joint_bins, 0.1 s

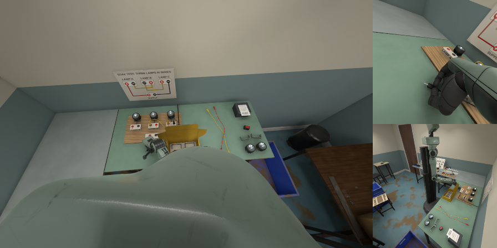R joints -51 -5 92 16 -51 -10, 311 396 11, -14 9 -99, 53 85 0, 0, tips 22 41 128, 25 65 130, 8 53 86, -14 49 76. Torso joints 787. Base. Camera 94 21 950, 48 15 -86, 31 -95 0

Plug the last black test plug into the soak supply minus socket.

128 128 131 128 126 129 0 128 128 128 128 128 128 128 128 127 128 128 127 128 128 128 128
